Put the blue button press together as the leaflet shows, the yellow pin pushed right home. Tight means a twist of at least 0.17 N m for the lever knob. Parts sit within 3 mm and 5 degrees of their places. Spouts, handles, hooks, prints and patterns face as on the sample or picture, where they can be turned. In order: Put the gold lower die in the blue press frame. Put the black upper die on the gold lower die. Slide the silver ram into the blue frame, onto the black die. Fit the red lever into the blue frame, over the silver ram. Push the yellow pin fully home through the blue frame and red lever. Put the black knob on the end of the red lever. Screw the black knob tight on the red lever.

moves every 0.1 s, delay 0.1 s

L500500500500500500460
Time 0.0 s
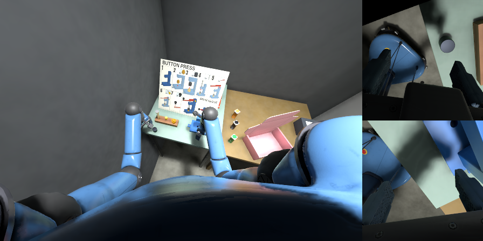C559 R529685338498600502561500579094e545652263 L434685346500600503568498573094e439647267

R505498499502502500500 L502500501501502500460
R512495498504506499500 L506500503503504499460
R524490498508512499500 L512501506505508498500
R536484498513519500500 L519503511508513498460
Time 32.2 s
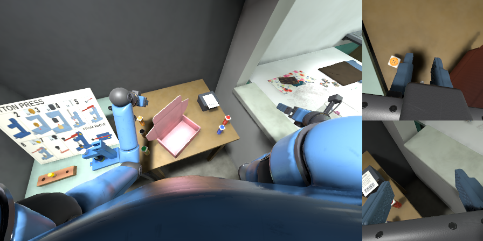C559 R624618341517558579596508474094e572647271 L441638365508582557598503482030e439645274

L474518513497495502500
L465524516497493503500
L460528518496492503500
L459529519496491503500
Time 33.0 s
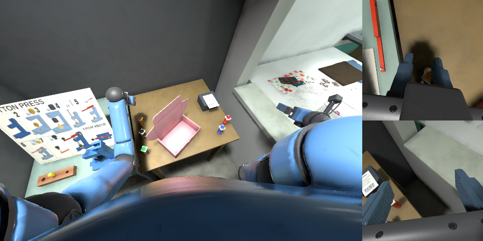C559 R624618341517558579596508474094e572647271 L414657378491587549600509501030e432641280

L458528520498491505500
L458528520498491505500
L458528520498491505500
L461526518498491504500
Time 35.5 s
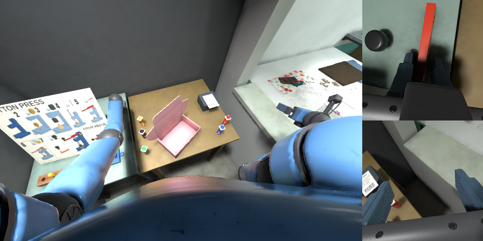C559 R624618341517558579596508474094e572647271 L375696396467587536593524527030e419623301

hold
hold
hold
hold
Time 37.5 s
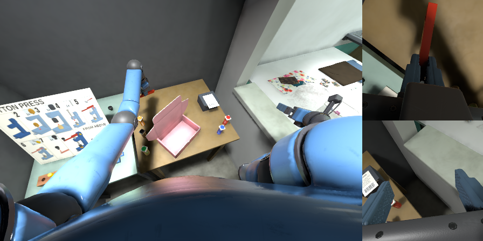C559 R624618341517558579596508474094e572647271 L434659402497599512574510433012e438609315

L549473497500518494500
L550474495502517494500
L550475493503516494500
L550475492504515495500
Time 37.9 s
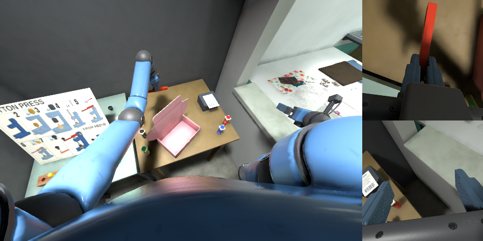C559 R624618341517558579596508474094e572647271 L456648401508599511552505415012e446607317

L550474491505514495500
L549475490506513495500
L549475489506512495500
L550475489507512495500
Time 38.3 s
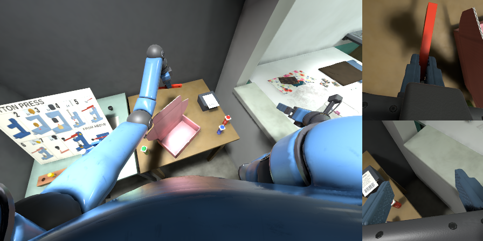C559 R624618341517558579596508474094e572647271 L478637397518597515533508406012e454608315

L550475489508512495500
L550475489508512495500
L549475489508511496500
L545477489507510496500
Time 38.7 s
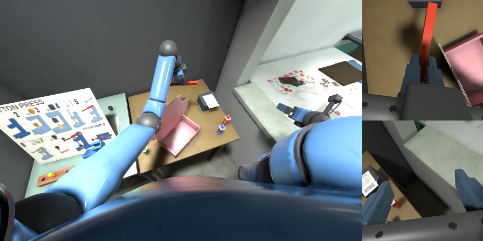C559 R624618341517558579596508474094e572647271 L501626393529593522516518403012e463609312

L539479491507509497500
L528484494505507498500
L517490496503504498500
L507495498
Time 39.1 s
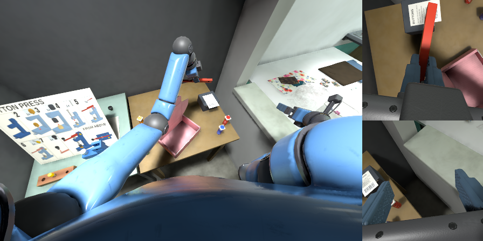C559 R624618341517558579596508474094e571647271 L518618389536590526504527404012e470607311

hold
hold
hold
L500499499501500500500
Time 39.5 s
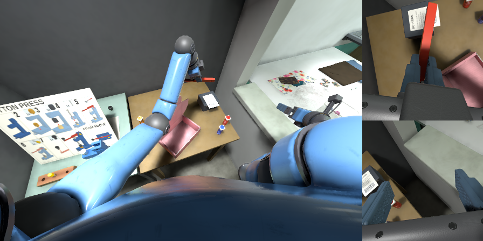C559 R624618341517558579596508474094e572647271 L520617389537589527503528404012e471607310

B500501504
B500503512
B499506522
L497499500 B498509530
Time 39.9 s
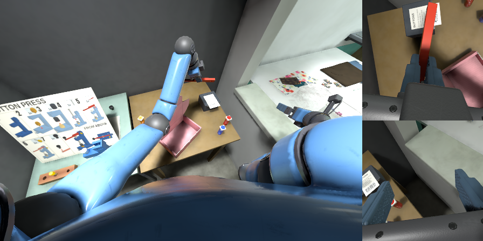C559 R624618341517558579596508474094e571647271 L520617389537589527503528404012e470607310

B498511538
B498513546
B498515554
B497517559
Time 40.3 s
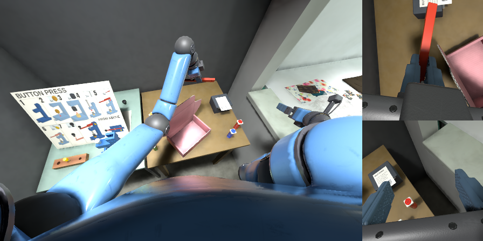C559 R624618341517558579596508474094e572647271 L520617389537589527503528404012e471607310

B497519565
B496520570
B496521574
B496522577
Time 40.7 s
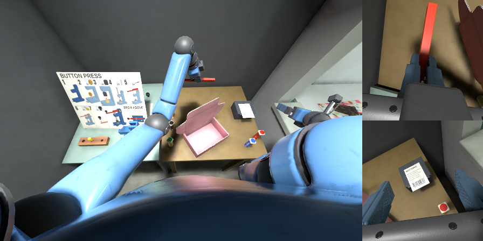C559 R624618340517558579596508474094e571647271 L520617389537589527503528404012e471607310

B496522579
B495522580
B495522580
B495522579
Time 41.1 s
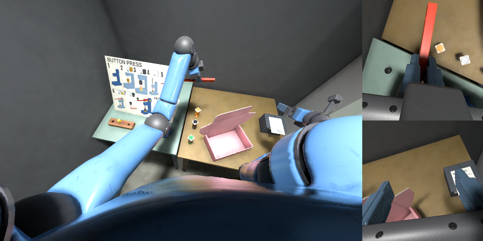C559 R624618340517559579596508474094e572647270 L520617389537589527503528404012e471607310

B496522578
B496521575
B496520570
B497519566
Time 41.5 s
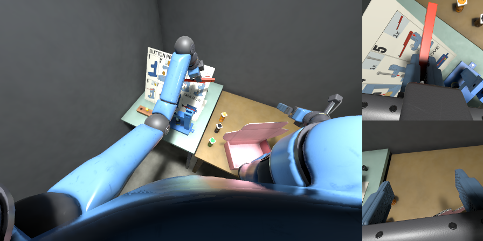C559 R624618341517558579596508474094e572647271 L520617389537589527503528404012e471607310

B497517560
B497515554
B498513547
B499511540
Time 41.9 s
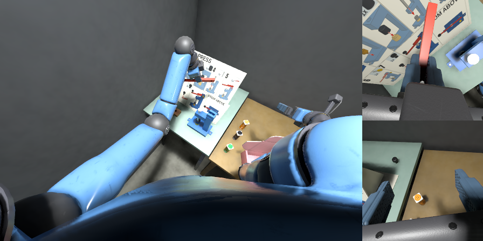C559 R624618341517558579596508474094e572647271 L520617389537589527503528404012e472607310

B499509531
B499506523
B499504514
hold
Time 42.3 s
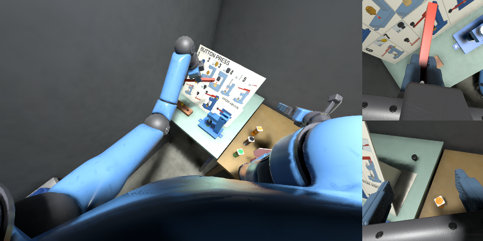C559 R624618341517558579596508474094e572647271 L520617389537589527503528404012e472607310

hold
hold
hold
hold
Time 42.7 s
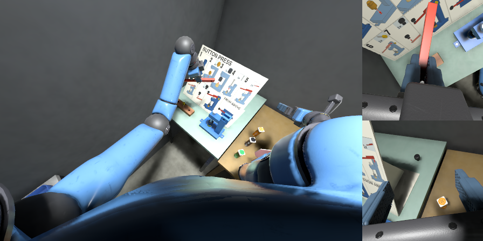C559 R624618341517558579596508474094e572647271 L520617389537589527503528404012e471607310

hold
hold
hold
hold
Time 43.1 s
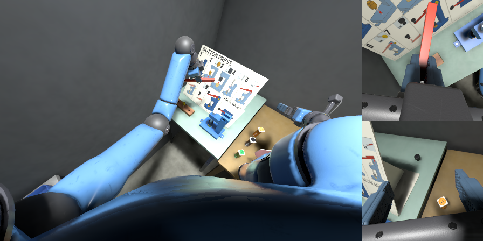C559 R624618341517558579596508474094e572647271 L520617389537589527503528404012e471607310

hold
L503501496499503501500
L507504491498506502500
L513509484496511503500
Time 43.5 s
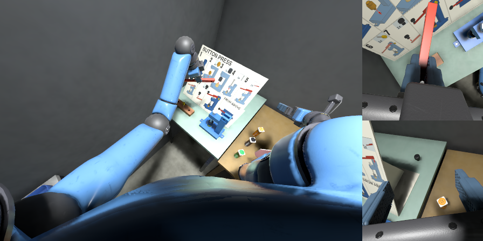C559 R624618341517558579596508474094e572647271 L520617388537589526501528404012e471607310

L520514477493516504500
L527518470491522504500
L531521464489527504500
L533522461488529502500
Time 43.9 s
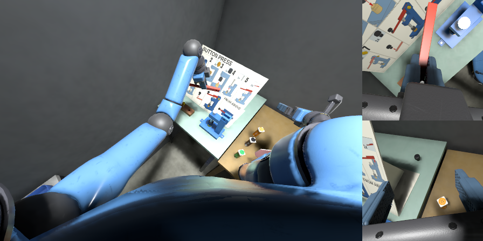C559 R624618341517558579596508474094e572647271 L529624379536593508476518404012e476605310

L533522461488528500500
L529522466489525498500
L524521472491520497500
L514517484495512498500
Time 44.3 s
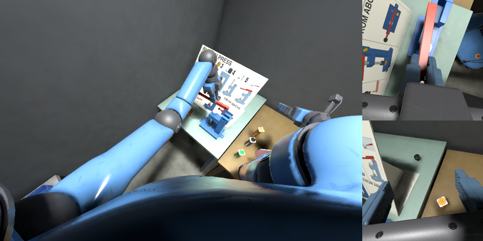C559 R624618341517558579596508474094e572647271 L543634362532592476438501421012e483597309

L504513494
L500507499
L499502500500500499500
hold
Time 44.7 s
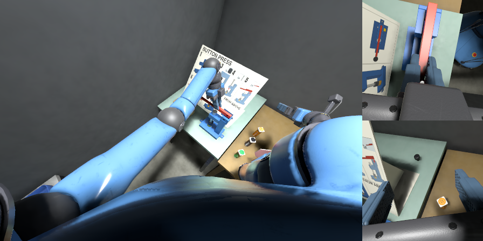C559 R624618341517558579596508474094e572647271 L547641358531590469430499428012e486595309

hold
hold
hold
L499501501
L498505501
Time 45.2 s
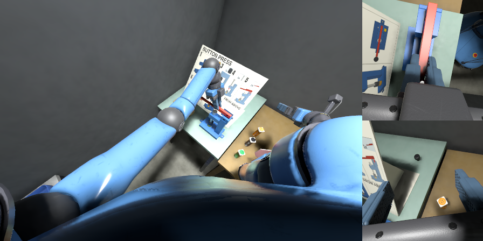C559 R624618341517558579596508474094e572647271 L547641358531590469430499429012e486595309

L498508500
L499509499500500501500
L500510499
L501509499
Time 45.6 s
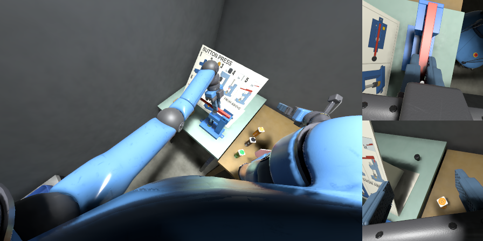C559 R624618341517558579596508474094e572647271 L546644358531590468430499429012e485596309

L501508499
L500505500
L500502500
hold
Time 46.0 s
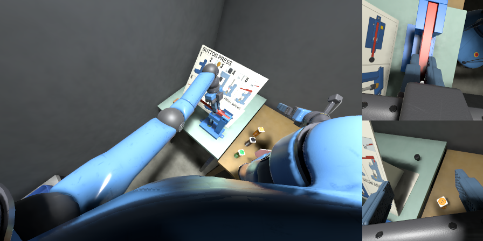C559 R624618341517558579596508474094e572647271 L547648358531590469430499429012e486595309

hold
L500500499500500500511
hold
hold
hold
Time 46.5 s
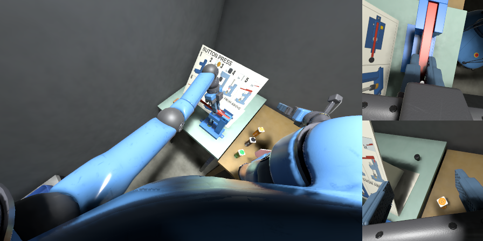C559 R624618341517558579596508474094e572647271 L547648358531590468430499429012e486595309

hold
hold
hold
hold
L499492500
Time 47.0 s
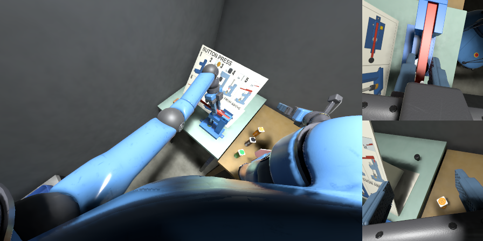C559 R624618341517558579596508474094e572647271 L547648358531590468430499429023e486595309

L498485501500499500514
L489485504502494501500
L477489506503488503500
L464500510505481503500
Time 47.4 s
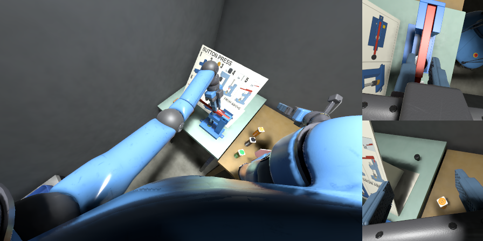C559 R624618341517558579596508474094e571647271 L545644359531590471433499426023e484598309

L454511514506474503500
L454520517505470501500
L460524520503468498500
L466528525501467496500
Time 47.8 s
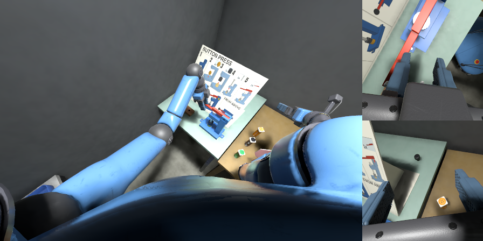C559 R624618341517558579596508474094e572647271 L527647365535593491464504407037e473617302

L472530530501467495500
L476530536501470494500
L477530541501472494500
L478530543501472493500
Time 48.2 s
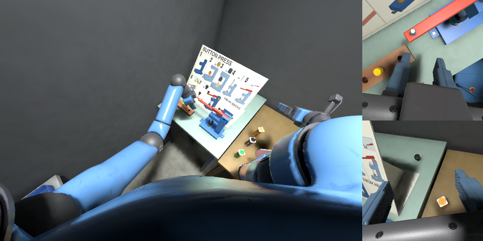C559 R624618341517558579596508474094e572647271 L514660378542590511513506401037e462626298

L479528542501473492500
L481524537501477492500
L484520531501481493500
L489514521501487494500
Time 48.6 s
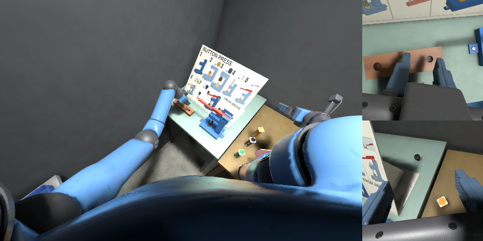C559 R624618341517558579596508474094e572647271 L505672395544585529551503414037e458624301

L494508512501492496500
L497503506
hold
hold
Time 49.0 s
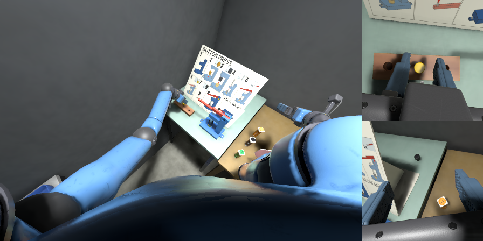C559 R624618341517558579596508474094e572647271 L501677402545582536563500422037e456622303

hold
L501504499
L501509500
L500513500
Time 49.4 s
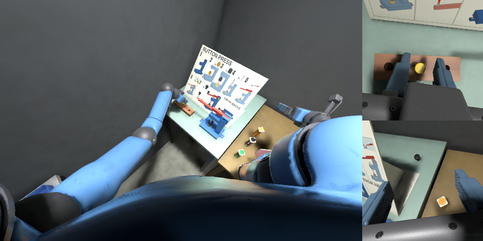C559 R624618341517558579596508474094e572647271 L501677402545582536562500422037e456622303

L500514500
L500512500
L500508500
hold
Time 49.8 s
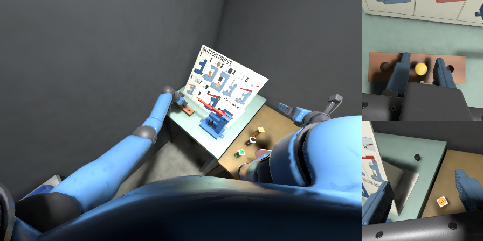C559 R624618341517558579596508474094e572647271 L501683402545582536562500422037e456621304

hold
hold
hold
L500500500500500500462
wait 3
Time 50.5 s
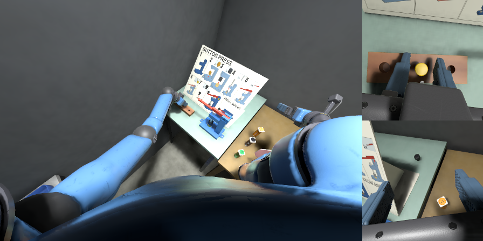C559 R624618341517558579596508474094e572647271 L501684402545582536562500422037e456621305

hold
hold
L500497499
L500492499
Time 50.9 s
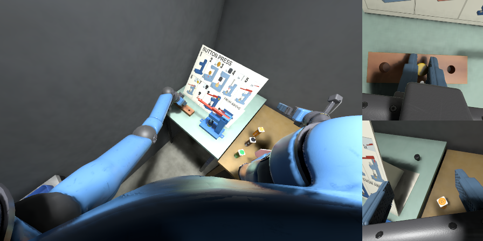C559 R624618341517558579596508474094e572647271 L501684402545582536562500422018e456621305

L500486500
L500481500
L502477496502503500500
L505475488505508501500
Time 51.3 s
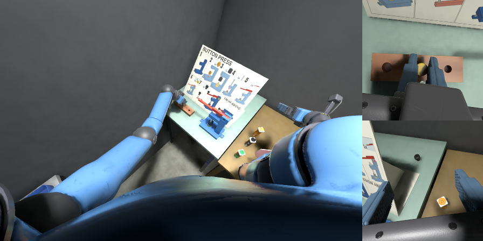C559 R624618341517558579596508474094e572647271 L501679402545582536562500422018e456622304

L511478477509516503500
L517484465514525505500
L520488458519530505500
L521489457521531505500
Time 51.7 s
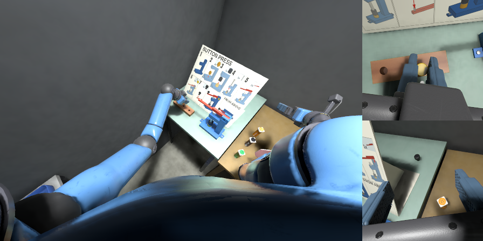C559 R624618341517558579596508474094e572647271 L505670395548580536547511413018e456631294

L521489457522531506500
L521490458522530506500
L521490460523529505500
L521490462524528505500
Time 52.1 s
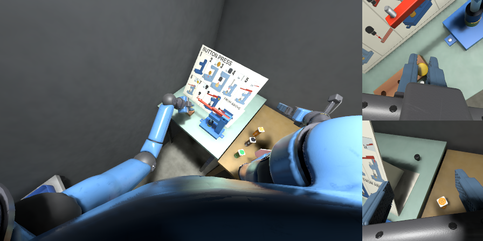C559 R624618341517558579596508474094e572647271 L515665374559572536496547412018e455641279

L521490463525527506500
L520489463526527506500
L520489464527526505500
L521490466527525505500
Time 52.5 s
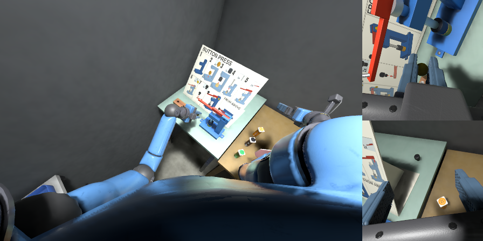C559 R624618341517558579596508474094e572647271 L524660357568565535459573445018e453646267

L521490467528524505500
L520490468529523505500
L520490469530522505500
L520489469531521505500
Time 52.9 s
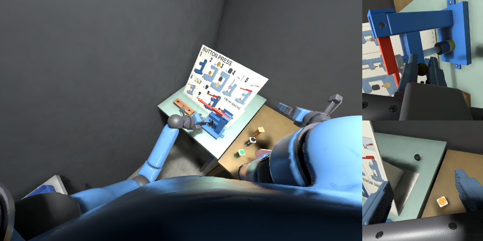C559 R624618341517558579596508474094e572647271 L532656344575557535443581491018e451649257

L520490473529519505500
L519492479525516504500
L517494489518511503500
L513497500508505501500
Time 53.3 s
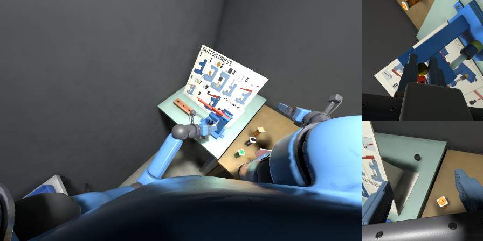C559 R624618341517558579596508474094e572647271 L542651331581547534442566548018e449651250

L508499505
L503500504500500500500
hold
hold
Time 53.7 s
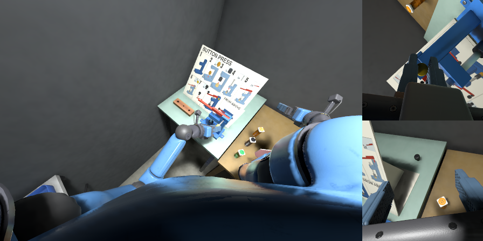C559 R624618341517558579596508474094e572647271 L546651331582545534444562555018e451650252

hold
hold
L501500501
L502500503
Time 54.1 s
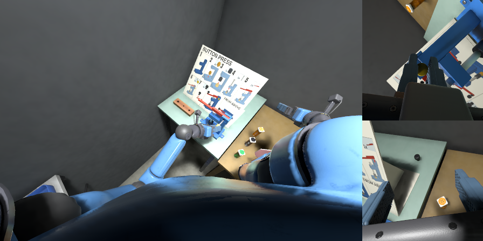C559 R624618341517558579596508474094e572647271 L546651331582545534444562555018e451650252

L504499504499501501500
L504499504
L503500504500500500500
L504500503
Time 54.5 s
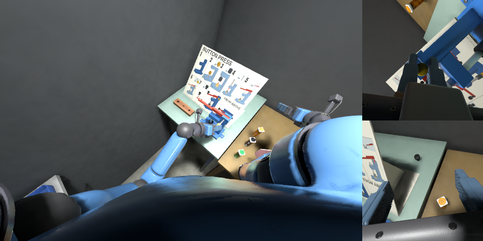C559 R624618341517558579596508474094e572647271 L547651333582546533443562555018e452650254

L504500504
hold
hold
L507500506
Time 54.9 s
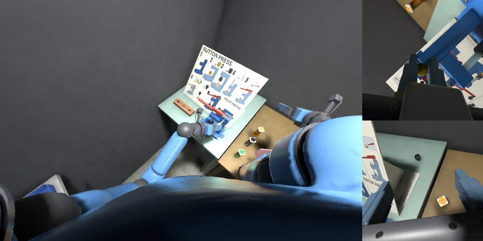C559 R624618341517558580596508474094e572647272 L548651333582546533444562555018e453650255

L510500510
L513500513
L517500517
L520500520
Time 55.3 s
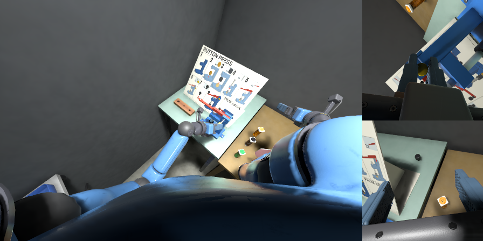C559 R625617341517558580596508474094e573647273 L550651335582546533444562555018e456649257

L522500522
L522501522
L521501520
L519500518
